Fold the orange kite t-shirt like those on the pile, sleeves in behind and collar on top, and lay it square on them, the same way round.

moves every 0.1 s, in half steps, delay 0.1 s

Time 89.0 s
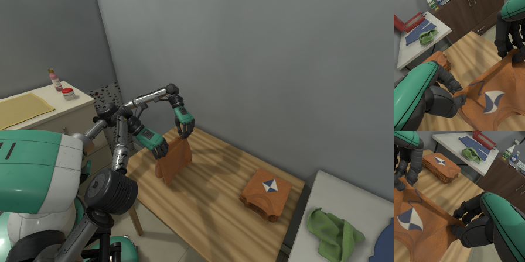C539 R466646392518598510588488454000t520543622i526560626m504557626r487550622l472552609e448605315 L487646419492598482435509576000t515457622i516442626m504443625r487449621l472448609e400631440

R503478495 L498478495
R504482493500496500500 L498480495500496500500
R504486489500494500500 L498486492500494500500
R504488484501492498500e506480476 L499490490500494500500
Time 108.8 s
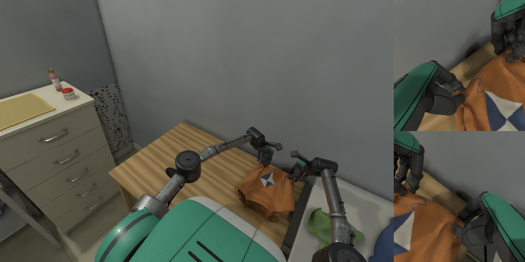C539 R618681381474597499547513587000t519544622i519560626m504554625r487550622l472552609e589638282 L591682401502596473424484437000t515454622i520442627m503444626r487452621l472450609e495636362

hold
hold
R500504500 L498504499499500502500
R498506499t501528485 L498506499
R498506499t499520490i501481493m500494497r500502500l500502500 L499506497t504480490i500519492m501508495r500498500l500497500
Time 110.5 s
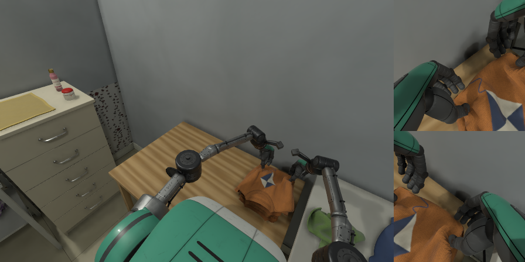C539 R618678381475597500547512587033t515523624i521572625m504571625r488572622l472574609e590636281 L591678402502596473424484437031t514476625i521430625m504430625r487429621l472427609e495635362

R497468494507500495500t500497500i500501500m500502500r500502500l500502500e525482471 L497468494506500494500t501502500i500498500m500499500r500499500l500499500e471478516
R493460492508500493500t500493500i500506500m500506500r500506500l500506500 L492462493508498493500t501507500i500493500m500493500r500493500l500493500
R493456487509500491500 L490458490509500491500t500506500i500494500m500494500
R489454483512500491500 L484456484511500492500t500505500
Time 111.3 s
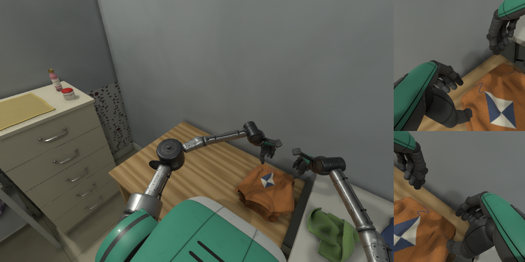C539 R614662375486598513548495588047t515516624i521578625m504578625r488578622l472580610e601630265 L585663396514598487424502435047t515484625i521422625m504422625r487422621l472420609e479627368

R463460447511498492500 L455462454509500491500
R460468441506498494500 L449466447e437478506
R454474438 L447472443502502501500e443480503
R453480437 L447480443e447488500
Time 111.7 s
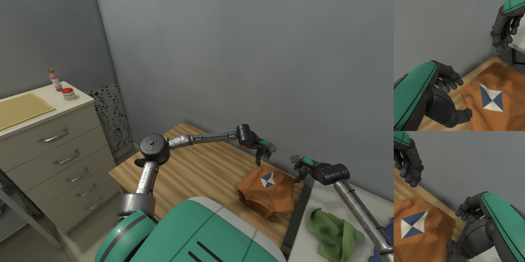C539 R605654362491598519547487587047t515516624i521578625m504578625r488578622l472580610e608624248 L575654385518598492424509436047t515484625i521422625m504422625r487422621l472420609e462622370

R453482437 L447484443e448488499
R456490439 L448490446
R462494445 L452494450499500502500
R470498456 L461498463
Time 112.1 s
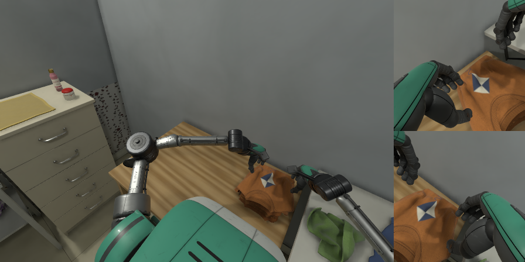C539 R596651349491598520547487587047t515516624i521578625m504578625r488578622l472580610e610624237 L564652373518598492424509436047t515484625i521422625m504422625r487422621l472420609e452620370

R479500468 L473498474
R489500483 L485500485
hold
hold
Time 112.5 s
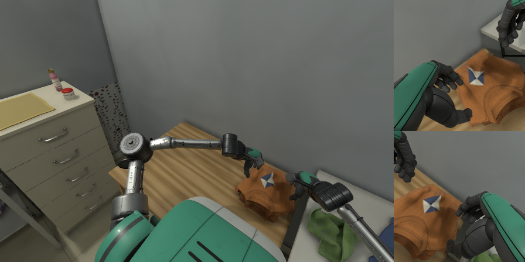C539 R593651345490598519547487587047t515516624i521578625m504578625r488578622l472580610e610624234 L560651369518598492424509436047t515484625i521422625m504422625r487422621l472420609e449620370

hold
hold
B499500500
B490500500
B475500500
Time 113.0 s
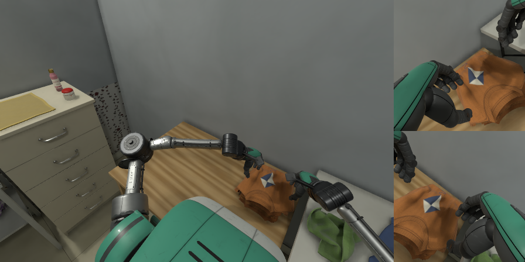C539 R593651345490598519547488588047t515516624i521578625m504578625r488578622l472580610e609624233 L560652369518598492424508436047t515484625i521422625m504422625r487422621l472420609e448620369

B462500500
B457500500
B461500500
B475500500
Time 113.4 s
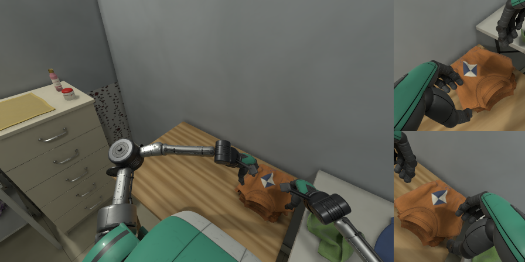C539 R584651334490598519547488588047t515516624i521578625m504578625r488578622l472580610e601624224 L551651359518598492424509436047t515484625i521422625m504422625r487422621l472420609e440620359

hold
hold
hold
R498498499
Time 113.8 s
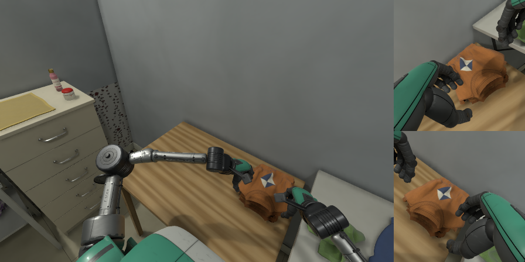C539 R580652330490598519547488588047t515516624i521578625m504578625r488578622l472580610e597624219 L548652355517598492424508436047t515484625i521422625m504422625r487422621l472420609e436621355

hold
hold
hold
hold
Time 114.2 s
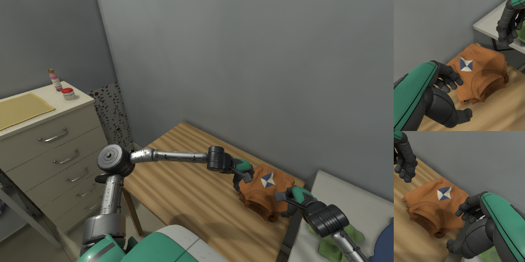C539 R580651329490598519547488588047t515516624i521578625m504578625r488578622l472580610e597624219 L547651354518598492424509436047t515484625i521422625m504422625r487422621l472420609e436620355

hold
hold
R504512493506502494500 L494512503507498495500
R509528491511504488500 L488526509514496492500
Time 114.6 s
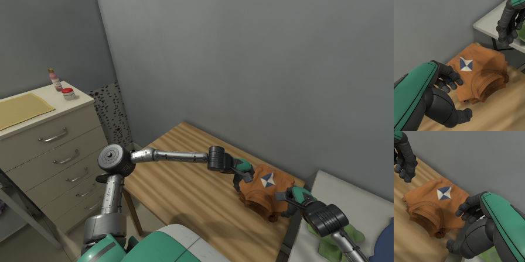C539 R580651330491598519547487587047t515516624i521578625m504578625r488578622l472580610e597624218 L547652355518598493424509436047t515484625i521422625m504422625r487422621l472420609e435621355

R512534491512506486500 L487534511516494488500
R511532488514506487500 L487532511516494488500
R511532488514506487500 L488532509517494489500
R510532490512506486500 L488532509517494489500
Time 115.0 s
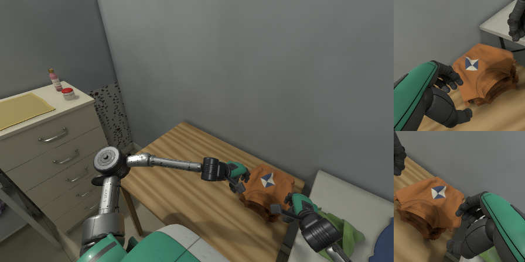C539 R583658328501596529548474584047t515516624i521578625m504578625r488578622l472580610e599629212 L545659357526596505428523435047t515484625i521422625m504422625r487422621l472420609e429625355

R510532490512506486500 L487532511516496488500
R511534488512506486500 L485532510516496488500
R511532488512504486500 L485532510517494489500
R513532489514504487500 L488534509517494491500
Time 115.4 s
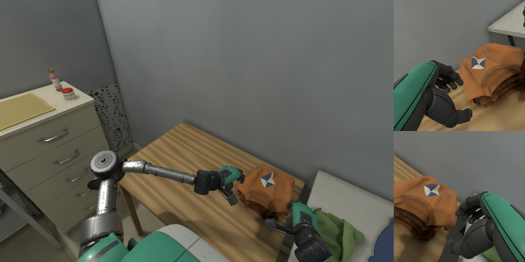C539 R585665326512592537548462579047t515516624i521578625m504578625r488578622l472580610e599634208 L542665360533593518432537436047t515484625i521422625m504422625r487422621l472420609e425630355

R512534491514506487500 L490532510517494491500e486518501
R510534490512506486500 L487532511516494488500e489518499
R510534490513506484500e501520487 L487532511516496488500
R512532491515506485500 L487534511517496489500
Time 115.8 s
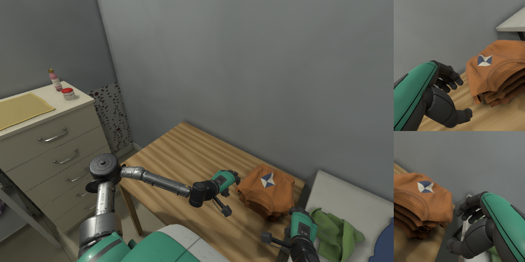C539 R588671324521587544547451574047t515516624i521578625m504578625r488578622l472580610e599638206 L540671362538588529438548438047t515484625i521422625m504422625r487422621l472420609e423633355

R510530490514506487500 L489532512517494489500
R511536488512506486500 L487534511516494488500
R512534491512504486500 L489532512516494488500
R509532491512504486500 L490532510515494490500
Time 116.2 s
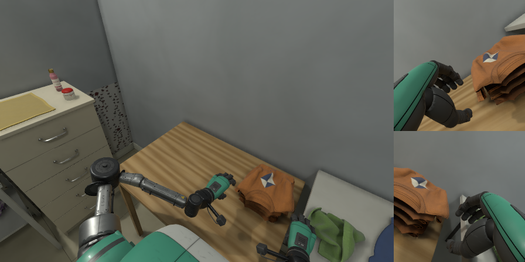C539 R591678322532579552544439566047t515516624i521578625m504578625r488578622l472580610e599643203 L537678365544580541444560443047t515484625i521422625m504422625r487422621l472420609e421639355

R506520494 L494520506510496494500
L496506503
hold
hold
